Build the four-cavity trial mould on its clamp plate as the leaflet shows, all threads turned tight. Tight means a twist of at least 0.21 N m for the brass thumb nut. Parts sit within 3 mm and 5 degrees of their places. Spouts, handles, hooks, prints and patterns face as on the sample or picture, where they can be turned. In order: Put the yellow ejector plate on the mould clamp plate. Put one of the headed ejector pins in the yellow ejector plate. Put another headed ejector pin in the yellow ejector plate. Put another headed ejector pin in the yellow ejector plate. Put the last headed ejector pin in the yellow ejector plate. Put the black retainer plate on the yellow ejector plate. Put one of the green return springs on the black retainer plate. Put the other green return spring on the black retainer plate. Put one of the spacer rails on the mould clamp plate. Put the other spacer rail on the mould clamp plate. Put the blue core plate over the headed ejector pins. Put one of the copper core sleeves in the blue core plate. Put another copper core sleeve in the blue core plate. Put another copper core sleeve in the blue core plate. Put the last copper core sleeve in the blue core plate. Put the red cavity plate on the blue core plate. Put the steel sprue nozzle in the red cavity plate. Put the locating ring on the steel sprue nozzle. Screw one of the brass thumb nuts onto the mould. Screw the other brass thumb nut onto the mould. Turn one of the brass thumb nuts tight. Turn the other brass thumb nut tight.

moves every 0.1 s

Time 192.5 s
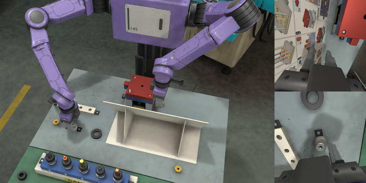C550 R424782433500600500474500403042e395679495 L525749440500600500531500595032e586636446

R500500500500500500460
R500500500500500500460
R500500500500500500475
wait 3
R500495500
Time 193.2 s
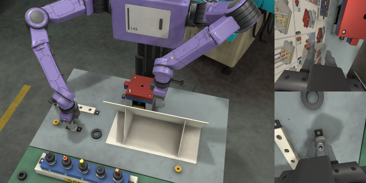C550 R424782433500600500474500403025e395679495 L525749440500600500531500595032e586636446

R500488500
R501478500
R503469502
R512459506
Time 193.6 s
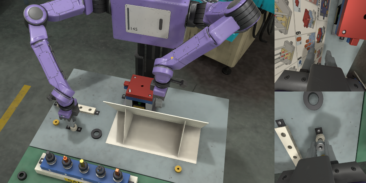C550 R424777433500600500474500403025e394676497 L525749440500600500531500595032e586636446

R523453513e494477513
R537454520e496477511
R548459526e500480505
R556466530
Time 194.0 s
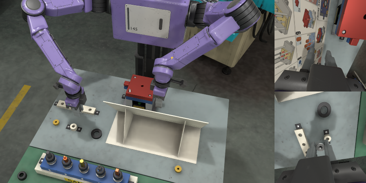C550 R435762439500600499474499403025e393669500 L525749440500600500531500595032e586636446

R561471532
R563475534
R564478535
R564479535e520481480
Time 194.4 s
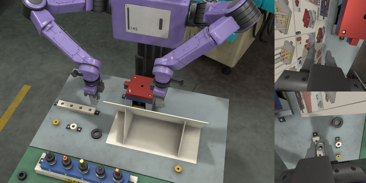C550 R455754449499600500474499403025e396662497 L525749440500600500531500595032e586636446

R564481535
R564482535
R564482535
R565483535e541480470
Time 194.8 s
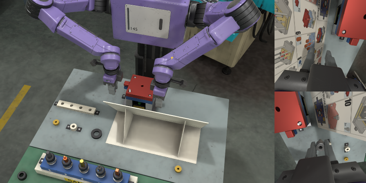C550 R475748459499600500474499403025e405655489 L525749440500600500531500595032e586636446

R566485535e546482469
R566488536e551484469
R565492535e556486471
R558500532e555492474
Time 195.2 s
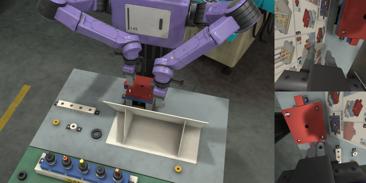C550 R495744470499600500474499403025e420649479 L525749440500600500531500595032e586636446

R549509526
R533515518
R519517510
R508512504
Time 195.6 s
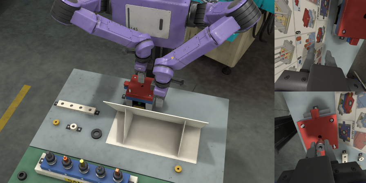C550 R506748476499600500474500403025e434649473 L526749440500600500531500595032e587636447

R503507501
hold
hold
hold
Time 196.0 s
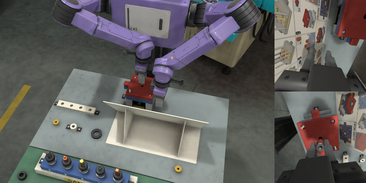C550 R506750476500600500474500403025e435650472 L525749440500600500531500595032e587636447

R500502500
R500504500
R500508500
R500511500
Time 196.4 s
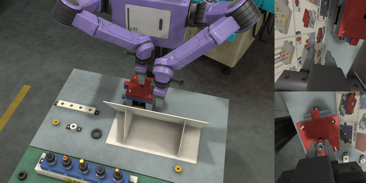C550 R506751476500600500474500403025e436651472 L525749440500600500531500595032e587636447

R500512500
R500512500e502510495
R500512500
R500512500
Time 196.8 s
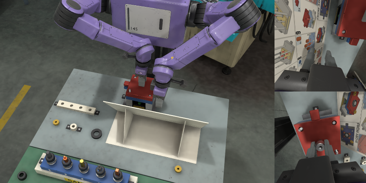C550 R506755476500600500474500403025e437653470 L525749440500600500531500595032e586636446

R500512500
R500512500
R500509501
R500506501
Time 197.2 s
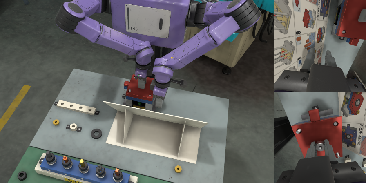C550 R506759476500600500474500403025e438656469 L525749440500600500531500595032e586636446

hold
R500501500
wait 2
R500501500500500500510
R500501500500500500509
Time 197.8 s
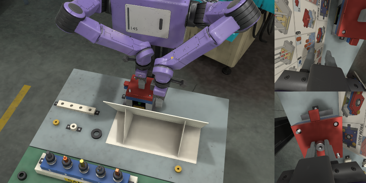C550 R506759476500600500474500403025e438656469 L525749440500600500531500595032e586636446

hold
hold
R500497500
R500491500
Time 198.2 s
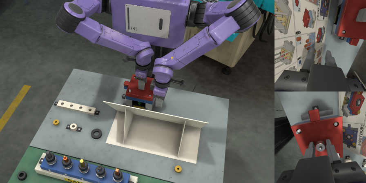C550 R506759476500600500474500403034e438656469 L525749440500600500531500595032e586636446

R498482499
R495471498e485483511
R484467494500500500534e473483516
R469471487e458487521
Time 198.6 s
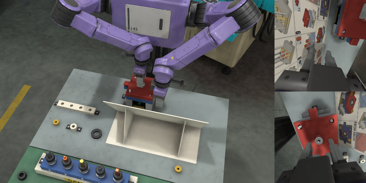C550 R504751475500600500474500403063e434652472 L526749440500600500531500595032e586636446

R454481480e447494526
R442494475e442503529
R436504472e441510532
R434511470e445516532
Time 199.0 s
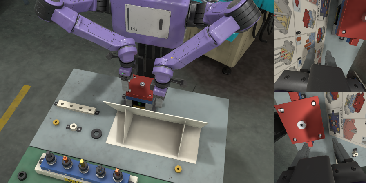C550 R487748467500600500474500403068e417651480 L525749440500600500531500595032e587636446

R435516468e450519532
R437519465e459521529
R439522462e468521524
R443525458e476523517
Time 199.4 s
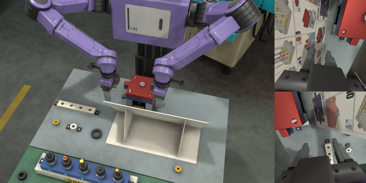C550 R467754456500600500474500403068e403658490 L525749440500600500531500595032e587636446

R448527453e485523508
R454531449e493525499
R463534445
R475537442
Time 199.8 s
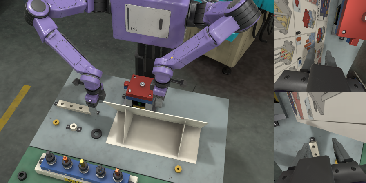C550 R454762443500600500474501403068e400666491 L525749440500600500531500595032e586636446

R488540445
R500541453499500500500
R505538466e522529476
R507531479
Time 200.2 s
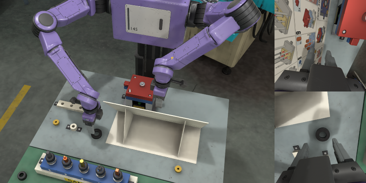C550 R451776427500600501474501403068e406674482 L525749440500600500531500595032e586636447

R505521490
R503512496
hold
hold
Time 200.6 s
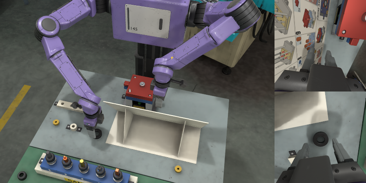C550 R452780425500600500474500403068e409678480 L525749440500600500531500595032e586636446

hold
hold
R501504499
R501509499
R501516499
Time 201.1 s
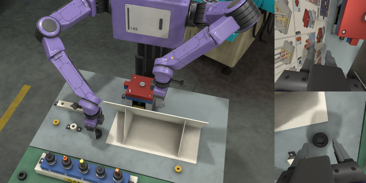C550 R452782425500600500474500403068e409679480 L525749440500600500531500595032e586636446

R501522499
R500521499
R500517499
R500510500
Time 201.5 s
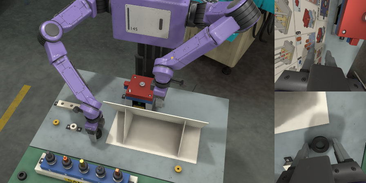C550 R452788424500600500474500403068e411682478 L525749440500600500531500595032e586636446

hold
hold
hold
R500500500500500500460
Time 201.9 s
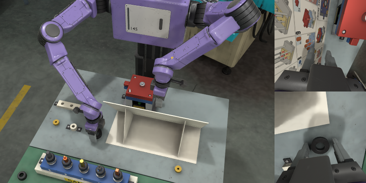C550 R452789424500600500474500403068e412683478 L525749440500600500531500595032e586636446

R500500500500500500460
R500500500500500500460
R500500500500500500490
R500500500500500500490
R500500500500500500490
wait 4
R500495501 L501494498500499500514
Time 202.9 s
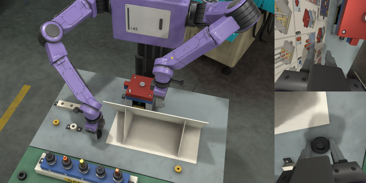C550 R452789424500600500474500403051e412683478 L525749440500600500531500595032e586636446

R500488501e494495505 L502487494500498500500
R499476504 L503474488500496499500
R497466508 L505463481500494499500
R494458519 L507451474499491498500e521487519
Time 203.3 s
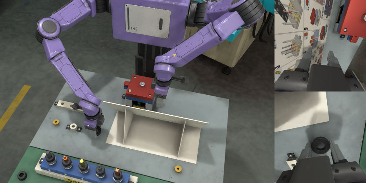C550 R452781426500600500474500403051e409680480 L526741436500600500527500596046e590634449

R494453531 L508443468499490498500e521487520
R500452543 L509440461499488497500e516488518
R509453551 L508442455500487497500
R522458555e484470524 L508451446500486497500
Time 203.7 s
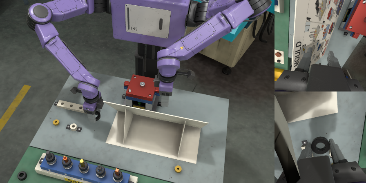C550 R452767438500600499474499403051e401669488 L529722424503600499514500599046e595630455

R533461555e494473515 L507461438500486497500
R543465551e503474505 L507478432500485497500
R550469547e513475494 L507494429500485497500
R556472543e523475485 L508515431500484497500
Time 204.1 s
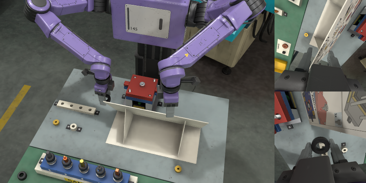C550 R465756454500600499474499403051e401661491 L530715403506600501498499600046e591631452

R560474540e531476478 L509531435500484497500
R563477537e538476474 L511547444500484497500
R565479536e547479471 L512557452499485497500
R567482535e553481470 L513565462499486497500
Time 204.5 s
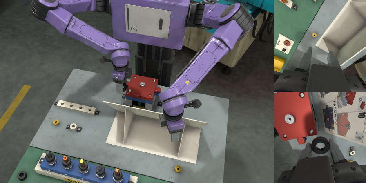C550 R485749465500600500474499403051e412653483 L533729385509600503481499598046e581641443

R567486534 L513569469499487497500
R561496530 L514572477500487497500
R551506525 L515574485500487497500
R535514517 L517575493500486497500
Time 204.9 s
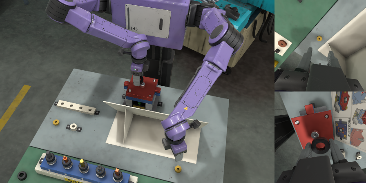C550 R503748474499600500474500403051e430649475 L538750378512599505467499594046e575654435

R520516510 L517575500500486497500
R509512504 L516570505500487497500e495540492
L513562508500488498500
R501502501 L510547508500491498500
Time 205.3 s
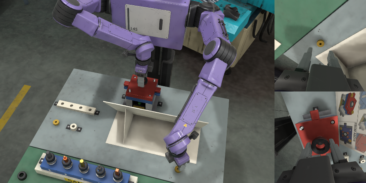C550 R506751475500600500474500403051e436651472 L543772379514599508454500589046e572667432

L506533506500493499500
L503519503
hold
L500503501
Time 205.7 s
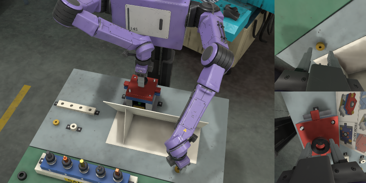C550 R507751475500600500474500403051e436651472 L544778380514599509450500587046e571673432

hold
hold
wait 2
R500502500 L500504500
R500505501 L501510500
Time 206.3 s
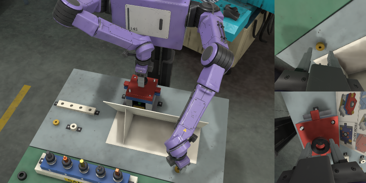C550 R507751475500600500474500403051e436651472 L544778380514599508450500587046e571673432

R500509501e501508496 L501519500
R500511500 L501525500
R500512500 L501525500
R500511500 L500519500
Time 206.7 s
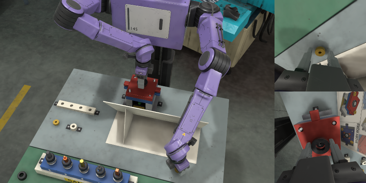C550 R507755476500600500474500403051e437653470 L544785380514599509450500587046e569678431

R500511500 L500511500
R500511500 L500505500499500500460
R500510501 L500502500499500500460
R500507501 L500501500500500500460
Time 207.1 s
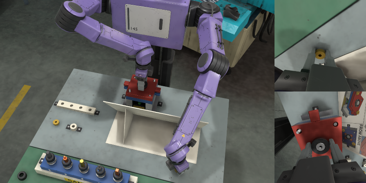C550 R507759476500600500474500403051e438655469 L544788380514599508450500587028e569680431

L500501500500500500490
L500501500500500500490
L500501500500500500490
hold
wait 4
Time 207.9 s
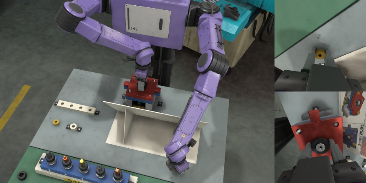C550 R507759476500600500474500403051e438656469 L544788380514599508450500587028e569681431

R500501500500500500510
R500501500500500500509
hold
hold
R500497499 L500498500
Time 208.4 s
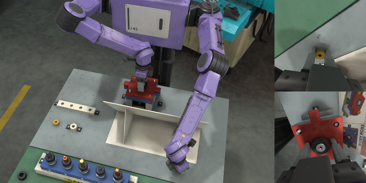C550 R507759476500600500474500403060e438656469 L544788380514599508450500587028e569681431

R500492499 L500492500
R498483499 L499481499500501500500
R496473499e487486509 L497466498
R488470497 L493451497500503500500
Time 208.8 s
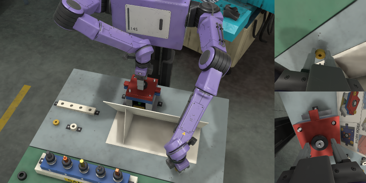C550 R506755475500600500474500403060e437653470 L544784379514599508451500587028e569677431

R477475493 L489439496500504500500
R463488487 L484432496500505500500e505459506
R450502482 L482428498500506500500e505459507
R441513479 L480427503501506500500
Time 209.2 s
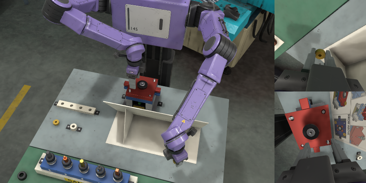C550 R497750472500600500474500403060e425651476 L540764378514599507455500589028e571664433

R437520478e446517526 L481427508501507499500
R440521479e451519527 L481428515501506500500
R445520481e458519526 L483430522500507499500
R455517485 L483432529500506500500
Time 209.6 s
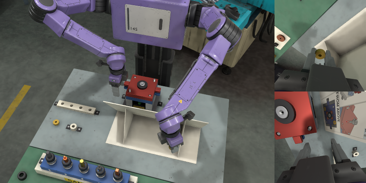C550 R478756465501600500474501403060e409656484 L534741382515599506461500592028e573650437

R467512489 L484435535500507500500
R480508493 L484441542501507500500
L485448550501508500500
R496501498 L486459559501508500500e513464529
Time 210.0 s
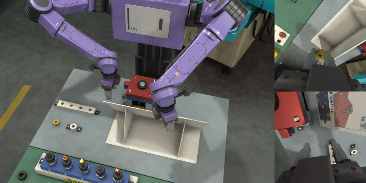C550 R469759462500600500474500403060e404659489 L528720396516599504470501595028e576635446

L487472566501508500500e515468529
L489487571501507500500e514473527
L490500573501507500500e511478524
L492511574501506500500e507482521
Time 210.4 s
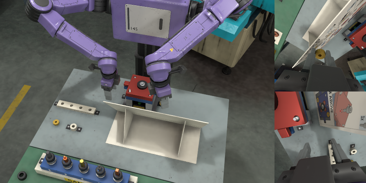C550 R469759462500600500474500403060e403659489 L525716414516599503477501597028e580626455

L493519573501506500500e503486518
L494524573501506500500e498488515
L495527572501506500500e493490512
L495528571501506500500e488491510
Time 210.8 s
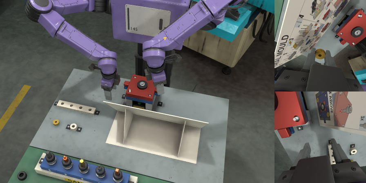C550 R469759462500600500474500403060e404659489 L524722437516599502483501599028e580621460

L496530570501506500500e482492508
L496532569501506500500e475494507
L496533569501506500500e468495507
L497535568501506500500e460497507
